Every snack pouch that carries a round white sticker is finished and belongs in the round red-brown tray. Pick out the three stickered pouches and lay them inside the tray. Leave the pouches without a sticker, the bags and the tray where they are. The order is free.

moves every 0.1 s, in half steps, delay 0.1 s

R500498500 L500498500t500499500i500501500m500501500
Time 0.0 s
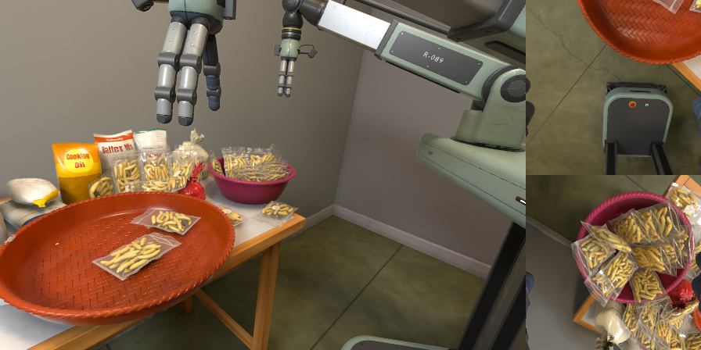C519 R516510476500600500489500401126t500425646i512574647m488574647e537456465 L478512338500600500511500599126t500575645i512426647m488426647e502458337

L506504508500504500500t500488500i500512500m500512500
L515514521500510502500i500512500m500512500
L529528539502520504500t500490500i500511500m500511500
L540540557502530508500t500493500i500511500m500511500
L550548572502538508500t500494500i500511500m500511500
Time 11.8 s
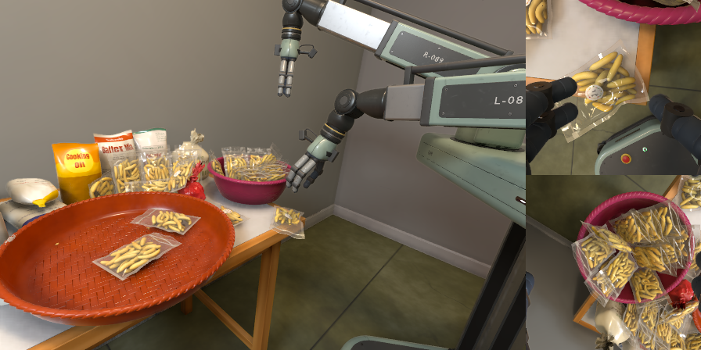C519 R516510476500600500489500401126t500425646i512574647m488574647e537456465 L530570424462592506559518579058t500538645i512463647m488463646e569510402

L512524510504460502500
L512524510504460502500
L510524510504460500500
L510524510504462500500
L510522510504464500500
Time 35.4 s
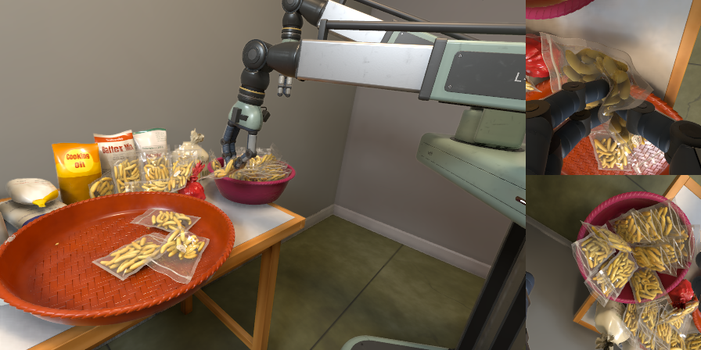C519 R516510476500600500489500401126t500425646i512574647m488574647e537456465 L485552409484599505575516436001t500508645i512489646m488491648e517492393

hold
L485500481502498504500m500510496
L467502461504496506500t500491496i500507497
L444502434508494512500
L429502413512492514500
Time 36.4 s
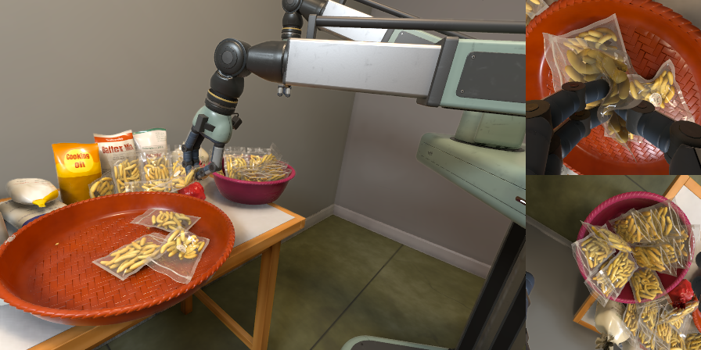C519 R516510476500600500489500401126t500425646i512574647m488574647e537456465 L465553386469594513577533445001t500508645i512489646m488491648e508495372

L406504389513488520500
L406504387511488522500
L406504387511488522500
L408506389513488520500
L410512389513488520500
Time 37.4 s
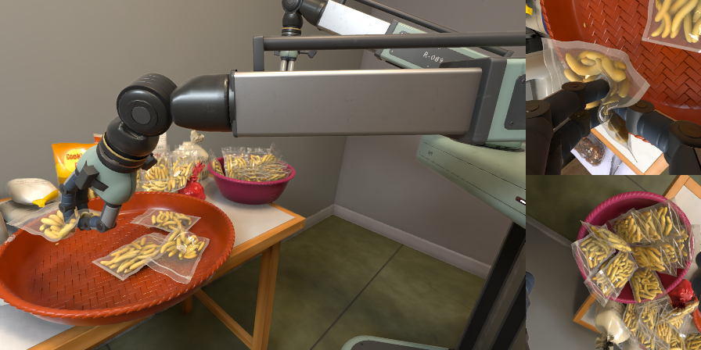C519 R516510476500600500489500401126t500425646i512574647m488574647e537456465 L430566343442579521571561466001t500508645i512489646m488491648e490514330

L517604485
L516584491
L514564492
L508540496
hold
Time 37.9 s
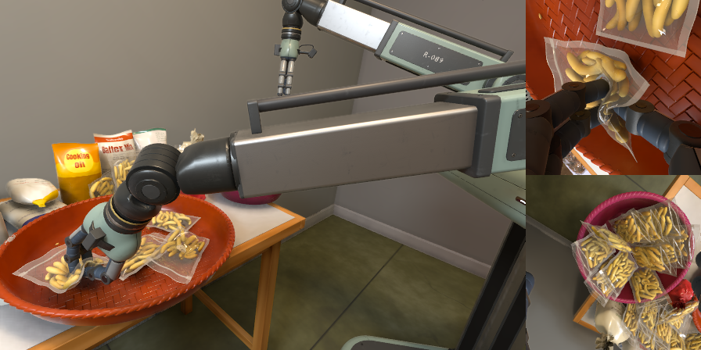C519 R516510476500600500489500401126t500425646i512574647m488574647e537456465 L432582340442579521571561466000t500508645i512489647m488491648e492527328

hold
hold
hold
hold
hold
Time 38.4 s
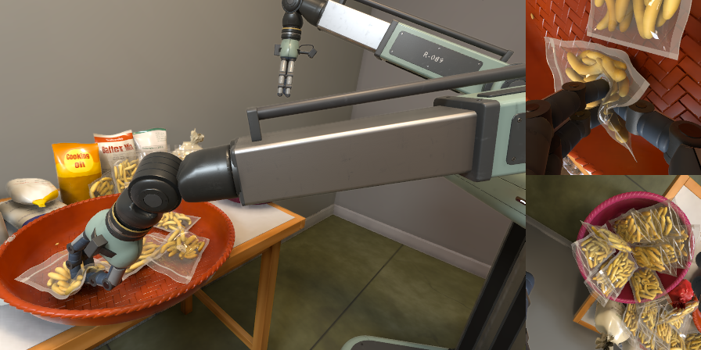C519 R516510476500600500489500401126t500425646i512574647m488574647e537456465 L433584340442579521571561466000t500508645i512489647m488491648e492530328

R486496492498502502500t500506500i500493500m500493500 L502496498
R471494483496506504500t500512500i500488500m500488500 Lt500500499i500500499m500501498
R447492472494510508500t500511500i500489500m500489500 L504494498t500514500i500489500m500488499
R431490466492512510500t500509499i500490499m500490499 L504494498t500521500i500483500m500481499
R415488457490516512500t500507500i500490500m500490500 L504492498t500520500i500484500m500482500
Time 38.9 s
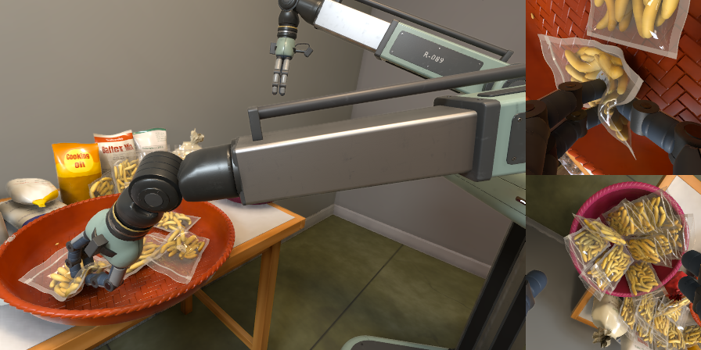C519 R511509473498600498486498401107t500437646i512561647m488561647e534456464 L433584340442579521571561466013t500515645i512484646m488486647e493529328

R408488453488518512500t500506500i500489500m500489500 L506490498t500511500
R402486449488518514500t500506500i500488500m500488500 L510484496i500496500
R400488448488518514500t500507500i500489500m500489500 L518476493
R400492448486518514500t500507500i500489500m500489500 L526460491
R402502449485520516500t500508500i500495500m500495500 L530444489
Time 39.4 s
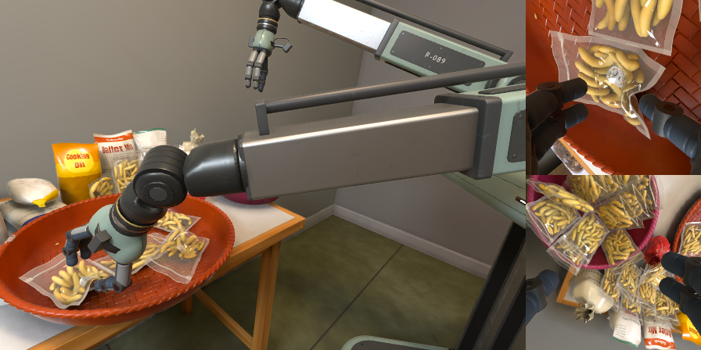C519 R489507462488599490473487405078t500448646i512543647m488543647e519454460 L436580339442579521571561466041t500530645i512471646m488471647e496526327

R406518451485520516500t500509500i500495500m500495500 L530428489
R410536453485522518500t500509500i500496500m500496500 L526414491
R417554459485522516500t500509500 L518398493
R427572463485522516500t500505499i500493499m500493499 L512386496
R437584468485520516500t500503500i500499500m500499500 L506384498
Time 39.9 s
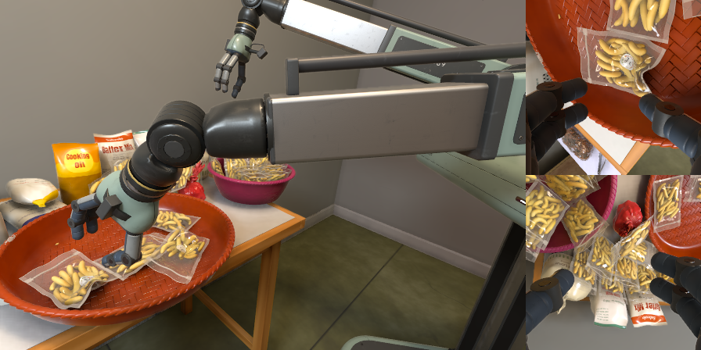C519 R472513453477596483463475411060t500460646i512538647m488538647e510459456 L440565337442579521571561466041t500530645i512471646m488471647e500515326

R447594472485518516500t500501500 L504390500
R453598474488516514500 L502410500
R455600474490516512500 L500432500
R457600476490516512500 L500458500
R459598479488518514500
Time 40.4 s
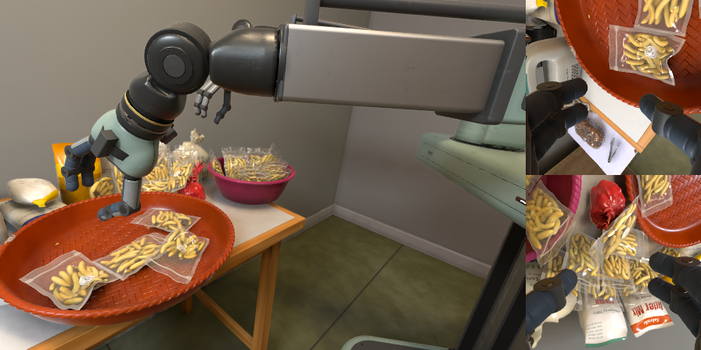C519 R460535447465591478454463419058t500462646i512537647m488537647e505481453 L441546337442579521571561466041t500530645i512471646m488471647e501497326

R467592483488518514500
R473582485488518514500
R480566489490514512500
R488550492494510508500
R494530496496506504500
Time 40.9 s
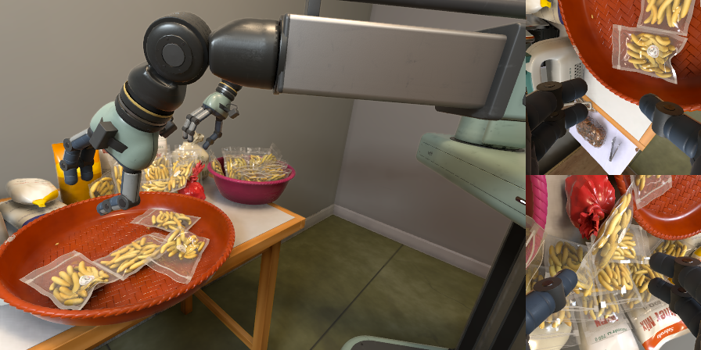C519 R454551444455586475449453428058t500462646i512537647m488537647e505497452 L441545337442579521571561466041t500530645i512471646m488471647e501496325

hold
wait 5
R502496500
hold
hold
R490514496
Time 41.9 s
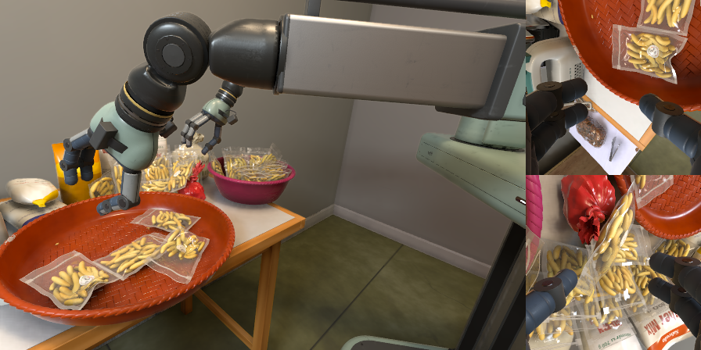C519 R454553444454585475448452429058t500462646i512537647m488537647e506499452 L441545337442579521571561466041t500530645i512471646m488471647e501496325

R480534489
R469556483
R465564481
R467560481
R473552483
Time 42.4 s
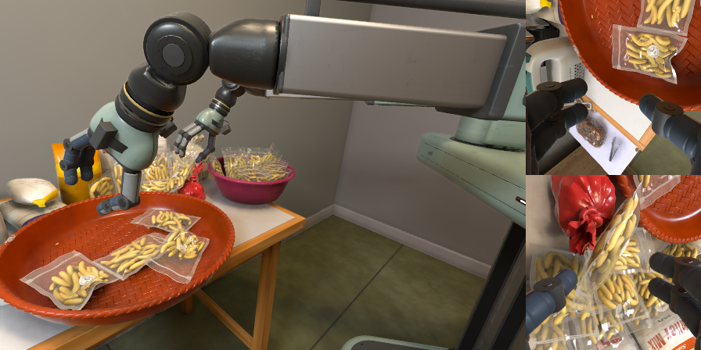C519 R449561441455586475448452429058t500462646i512537647m488537647e502505451 L441545337442579521571561466041t500530645i512471646m488471647e501496325

R478542487
R482534489
R488522494
hold
hold
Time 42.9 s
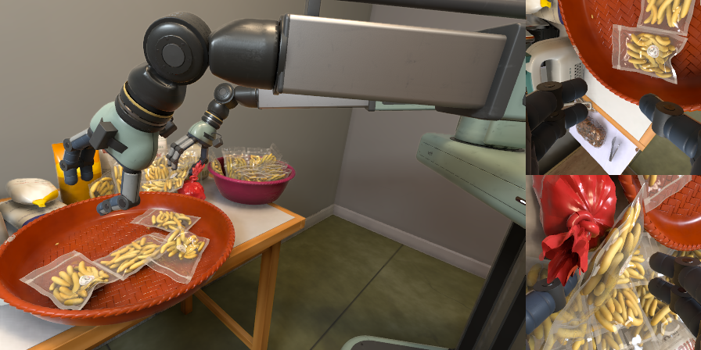C519 R445569439454585475448452429058t500462646i512537647m488537647e497513448 L441545337442579521571561466041t500530645i512471646m488471647e501496326

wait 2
Ri500493500m500493500
Ri500497502m500497502
Ri500497501m500497501
Ri500496501m500496501
Ri500495500m500495500
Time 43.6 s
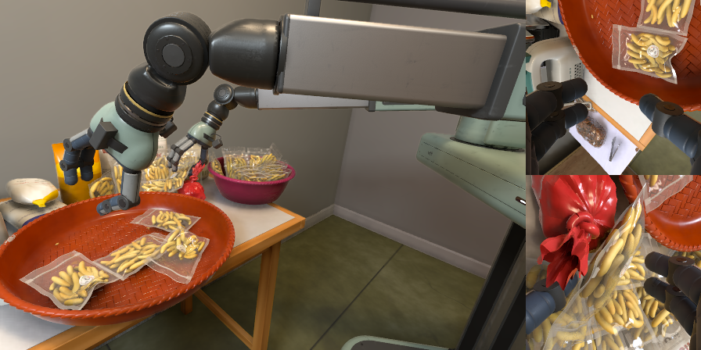C519 R445570439454585475448452429054t500462646i512533648m488533648e497514448 L441545337442579521571561466041t500530645i512471646m488471647e501496325

Ri500495500m500495500
Ri500495500m500495500
Ri500495500m500495500
Ri500495500m500495500
Ri500495500m500495500
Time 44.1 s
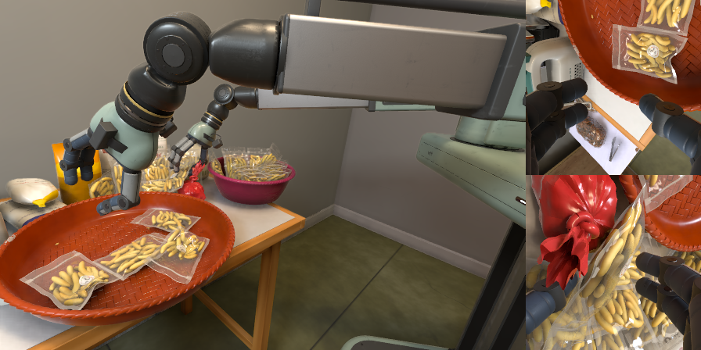C519 R445570439454585475448452429047t500462646i512525648m488525648e497514448 L441545337442579521571561466041t500530645i512471646m488471647e501496325

Ri500494500m500494500
Ri500494500m500494500
Ri500494499m500494499
Ri500494499m500494499
Rt500505500i500491499m500491499
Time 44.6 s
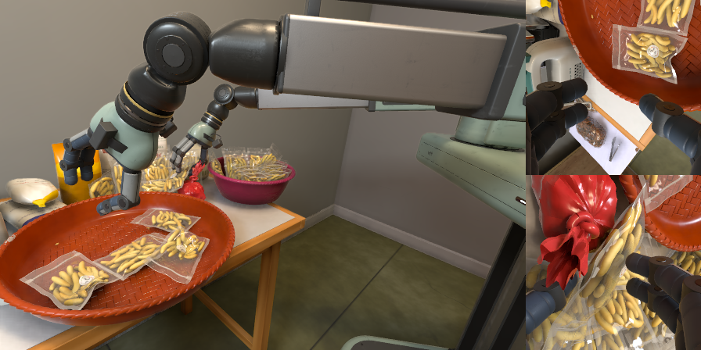C519 R445570439454585475448452429038t500461646i512516648m488516648e497514448 L441545337442579521571561466041t500530645i512471646m488471647e501496325

R500500498
R498500498t500505500i500493499m500493499
Rt500505500i500493500m500494500
Rt500505500i500494500m500494500
Rt500506500i500494500m500494500
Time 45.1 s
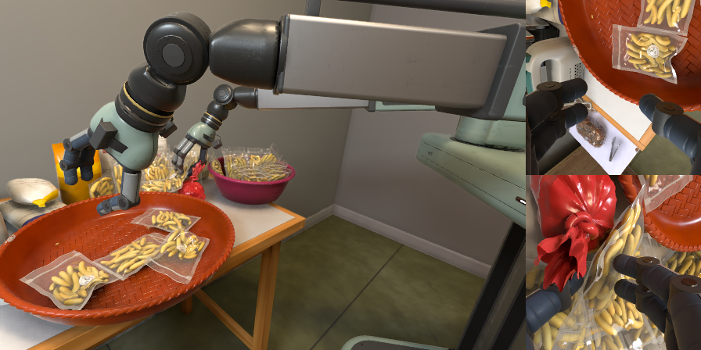C519 R444570439454585475448452429022t500468646i512507647m488507647e496514448 L441545337442579521571561466041t500530645i512471646m488471647e501496325

Rt500506499i500494499m500494499
Rt500506499
Rt500506500
hold
Rt500505500
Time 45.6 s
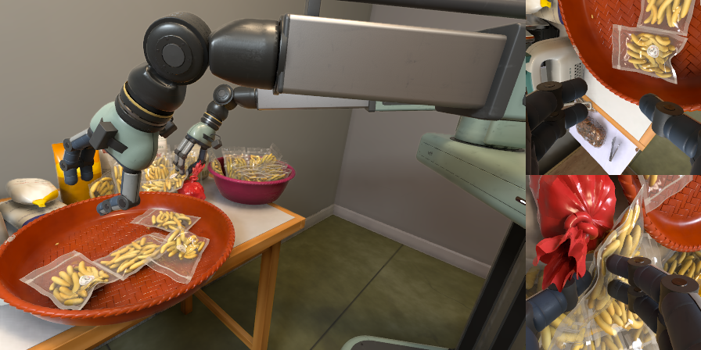C519 R444570439454585475448452429010t500474646i512502647m488502647e496514448 L441545337442579521571561466041t500530645i512471646m488471647e501496325

Rt500506500
Rt500506500
Rt500507500
Rt500507499
Rt500508499
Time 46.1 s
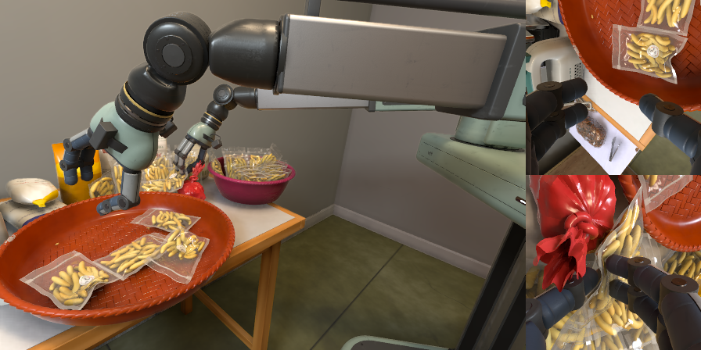C519 R444570439454585475448452429005t500480647i512502647m488502647e496514448 L441545337442579521571561466041t500530645i512471646m488471647e501496325

Rt500508499
Rt500505499
Rt500506497i500495498m500495498
Rt500510496i500492497m500492497
Rt500513494i500489495m500489495
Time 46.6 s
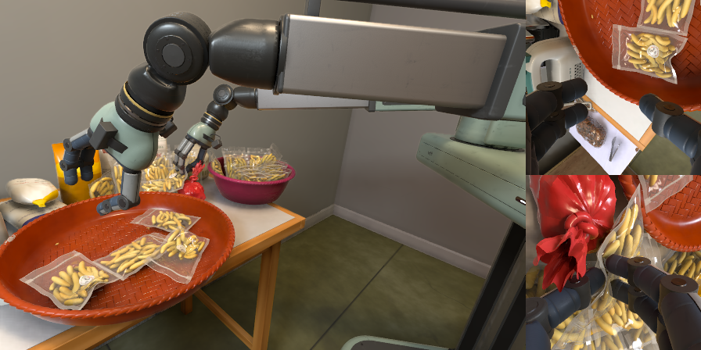C519 R444570439454585475448452429000t500484646i512502647m488502647e496514448 L441545337442579521571561466041t500530645i512471646m488471647e501496325

Rt500512495
hold
hold
R498486500
R494470500
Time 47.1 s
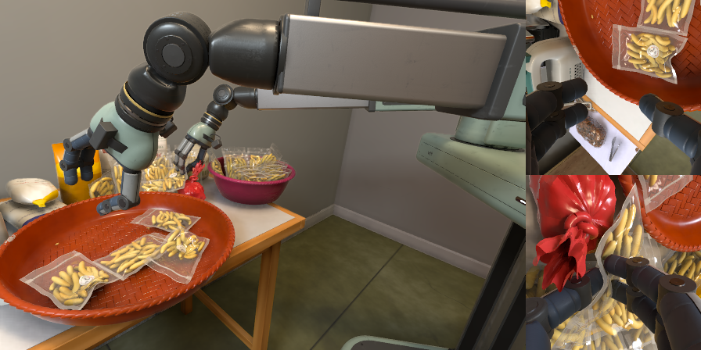C519 R444570439454585475448452429000t500485645i512501647m488501647e496514448 L441545337442579521571561466041t500530645i512471646m488471647e501496325

R490452498
R488440494
R488432490
R491430482
R493432478
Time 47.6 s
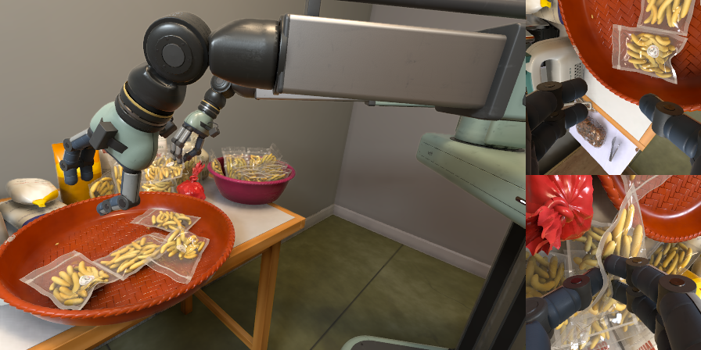C519 R442559437454585475448452429000t500485645i512501647m488501647e494504447 L441545337442579521571561466041t500530645i512471646m488471647e501496325

R495442476
R497458480
R498476488
hold
hold
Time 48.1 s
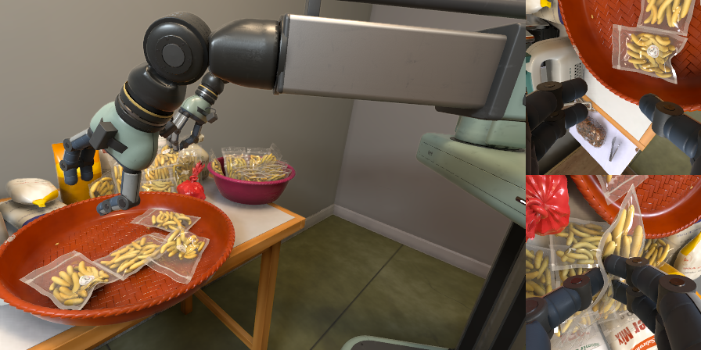C519 R441551434454586475448452429000t500486645i512501647m488501647e494498444 L441545337442579521571561466041t500530645i512471646m488471647e501496326

hold
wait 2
R497502478498502504500
R492508454498504506500t500510496i500491496m500491496
R483516419496508510500m500492496
R478522397494512514500i500492496
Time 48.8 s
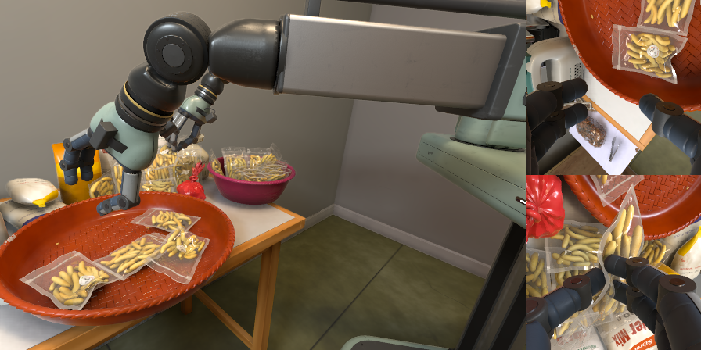C519 R440552430452584475448450430000t500486645i512501647m488501647e494499439 L441545337442579521571561466041t500530645i512471646m488471647e501496325

R474528379491514516500
R473530369489514518500t500509496
R471530365489514518500
R471530365489514518500
R471532365491514518500
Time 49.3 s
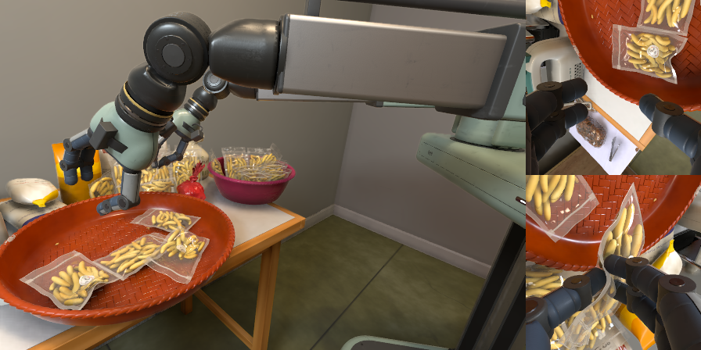C519 R435557408443578475448442437000t500486645i512501647m488501647e495507422 L441545337442579521571561466041t500530645i512471646m488471647e501496326

R473540369491514518500t500509497
R478558385491516518500
R483576407489516520500
R490586442489514518500
R495586470492512514500
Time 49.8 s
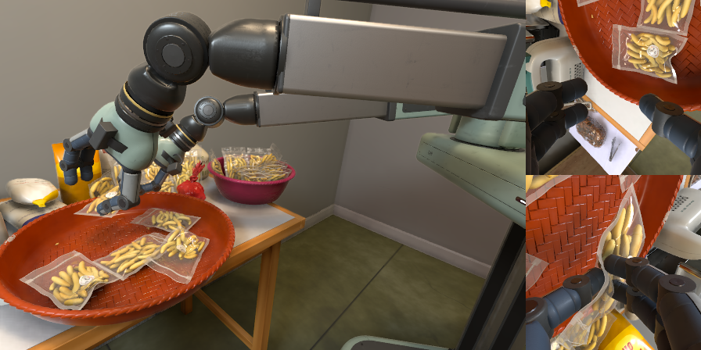C519 R429567383431569477450432447000t500485645i512501647m488501647e496520399 L441545337442579521571561466041t500530645i512471646m488471647e501496326

R500574490
R502560498
R502538500
hold
hold
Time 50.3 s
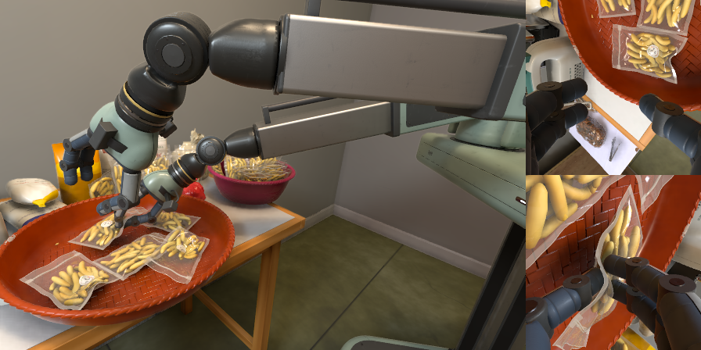C519 R428582379426564479451427452000t500485645i512501647m488501647e497536395 L441545337442579521571561466041t500530645i512471646m488471647e501496325

hold
hold
hold
Rt500507497i500496497m500496497
R502496502t500497499i500510500m500510500
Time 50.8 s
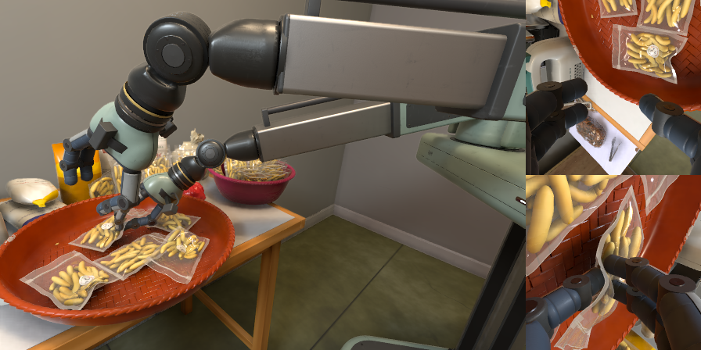C519 R428582379426564479451427452000t500485645i512501647m488501647e497536395 L441545337442579521571561466041t500530645i512471646m488471647e501496325

R504494502t500486500i500520500m500519500
R506492502t500482501i500524500m500524500
R506492502i500523500m500522500
R508490502i500514500
R516486505t500498500
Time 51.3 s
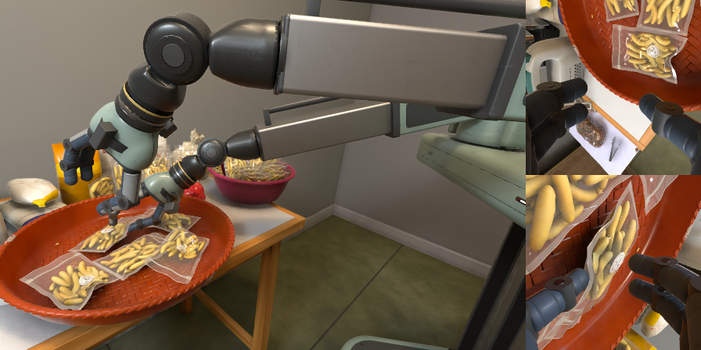C519 R429582379426564479451427452036t500470646i512524646m488523647e498535395 L441545337442579521571561466041t500530645i512471646m488471647e501496326

R526476507m500503500
R540462511
R548448514
R553428516
R555412516
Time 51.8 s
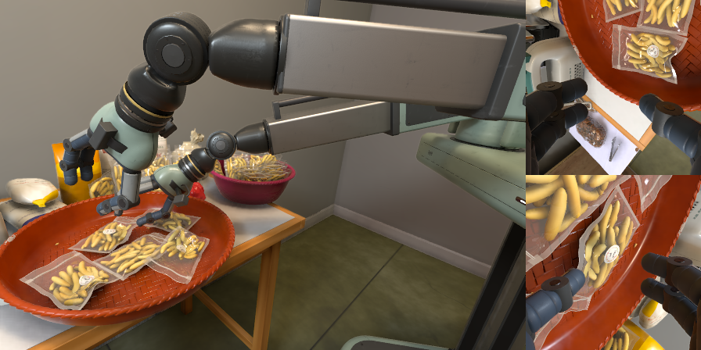C519 R434576381426564479451427452045t500468646i512530647m488530647e504531397 L441545337442579521571561466041t500530645i512471646m488471647e501496325

R553400516
R550396514
R540408511
R530428509
R518456507
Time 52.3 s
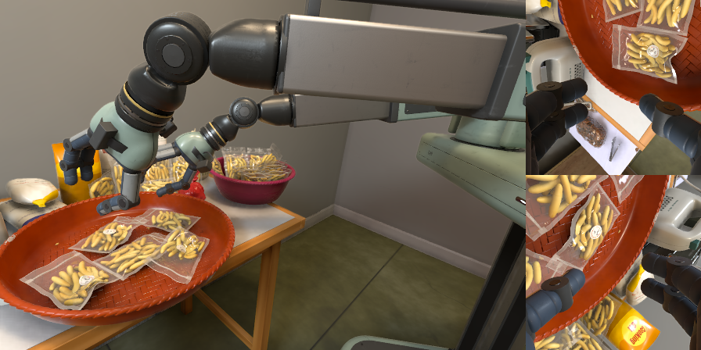C519 R445556384426564479451427452045t500468646i512530647m488530647e516512400 L441545337442579521571561466041t500530645i512471646m488471647e501496325

hold
hold
hold
hold
hold
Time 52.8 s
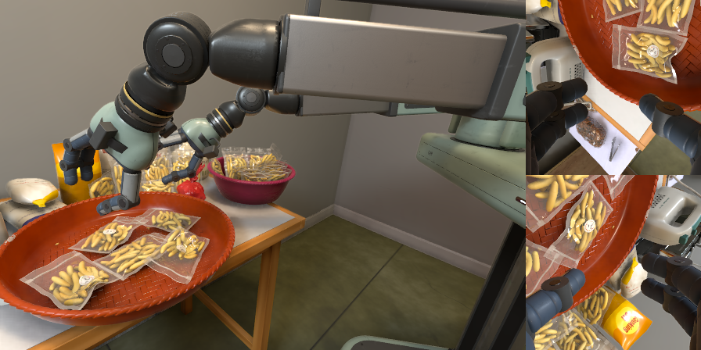C519 R447553384426564479451427452045t500468646i512530647m488530647e517510400 L441545337442579521571561466041t500530645i512471646m488471647e501496325

hold
hold
hold
hold
hold
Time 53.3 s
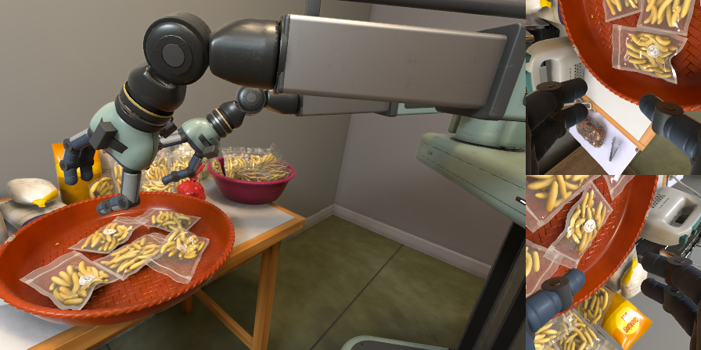C519 R447553384426564479451427452045t500468646i512530647m488530647e517510400 L441545337442579521571561466041t500530645i512471646m488471647e501496325

done
